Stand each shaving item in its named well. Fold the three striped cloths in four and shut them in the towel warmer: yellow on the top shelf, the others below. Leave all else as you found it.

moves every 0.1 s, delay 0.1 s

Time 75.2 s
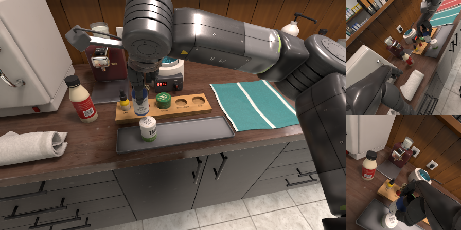C544 R476569343492600498479500598034t515521624i524569625m506571625r490543556l478542551e563540323 L398547293500600500472500404096t515512623i521394624m504394625r487393622l472396602e360547218 E489539

R534500523
R531501526
R528501530
R526502532
R525503532
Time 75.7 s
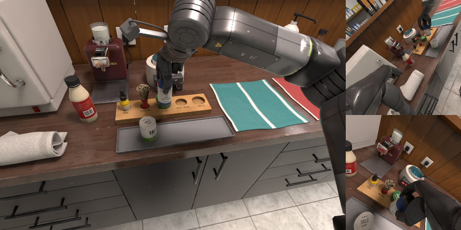C544 R492570356492600498479500598034t515521624i524569625m506571625r490543556l478542551e577544320 L398547293500600500472500404096t515512623i521394624m504394625r487393622l472396602e360547218 E489539

R525503532
R525504531
R520513524
R515522517
R508526508
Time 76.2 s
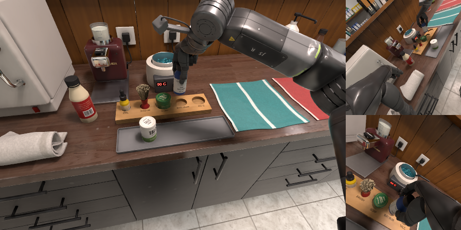C544 R503573372492600498479500598034t515521624i524569625m506571625r490543556l478542551e583548318 L398547293500600500472500404096t515512623i521394624m504394625r487393622l472396602e360547218 E489539

R503524502
R501519499
R501513499
R501506499t500517497m500491497
hold
